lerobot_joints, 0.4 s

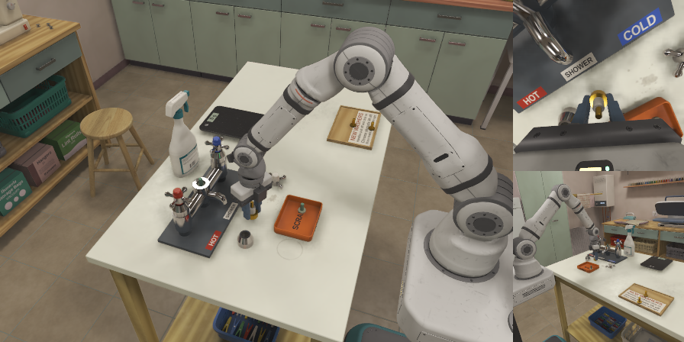R joints 2 42 104 0 34 -155, 594 -16 35, 1 0 -100, -45 -90 0, 30. Torso joints 580. Base. Camera 279 728 900, 28 -70 -66, -93 -36 -1
{"j1.pos": 1.6, "j2.pos": 41.6, "j3.pos": 104.3, "j4.pos": -0.3, "j5.pos": 33.6, "j6.pos": -154.9, "grip.pos": 27, "t1.pos": 579.8, "forward.pos": 0.0, "left.pos": 0.0, "turn_left.pos": 0.0}

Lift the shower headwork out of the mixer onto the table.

{"j1.pos": 1.6, "j2.pos": 42.9, "j3.pos": 104.4, "j4.pos": -0.3, "j5.pos": 32.3, "j6.pos": -154.9, "grip.pos": 19, "t1.pos": 579.8, "forward.pos": 0.0, "left.pos": 0.0, "turn_left.pos": 0.0}
